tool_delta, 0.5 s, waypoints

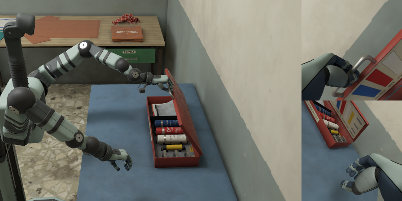R -90 977 1093, 15 99 8, 90 -17 41, 19, tips 12 23 104, 18 55 105, 4 55 106, -11 55 102. L 124 872 1540, 59 81 4, -81 59 -7, 0, tips 12 -39 103, 18 -44 105, 4 -39 104, -10 -38 101. Base. Camera 1132, 1 52 86, 100 -3 0

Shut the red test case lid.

R500500500t500499500i500500500m500500500r500500500 L500513497502500500500t502486493i498510496m500503498r500501500 B500500500
